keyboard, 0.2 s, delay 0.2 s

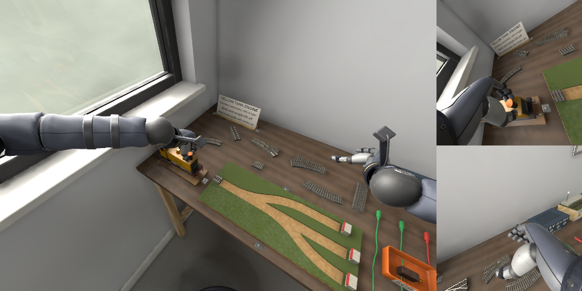R 400 419 366, -20 64 74, 97 -1 26, 76, tips 15 1 125, 21 92 125, 4 93 126, -12 93 121, -27 94 107. L -104 490 429, 0 100 -1, -27 -1 -96, 22, tips 15 -28 124, 23 -66 125, 7 -65 126, -10 -40 66, -21 -39 60. Base. Camera 609, 0 72 70, 100 0 0

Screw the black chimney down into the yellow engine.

L> w1 q24
